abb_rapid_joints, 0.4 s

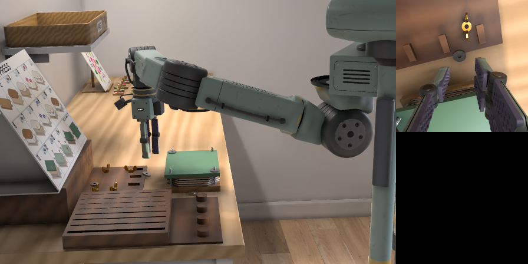R joints -37 109 92 88 71 89 -63, 773 -83 71, -1 0 -100, 22 -98 0, 34. Torso joints 589. Base. Camera -134 1379 587, 44 -86 -27, -89 -45 -3
MoveAbsJ [-36.7,108.6,92.3,88.3,71.0,88.5,-63.5], vmax, fine, tool0;
g_MoveTo 33.8;
Set_torso [589.1];
Set_base [0.0,0.0,0.0];

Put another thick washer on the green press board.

MoveAbsJ [-36.5,108.1,94.7,88.3,71.3,86.1,-76.5], vmax, fine, tool0;
Set_base [0.0,0.1,0.0];
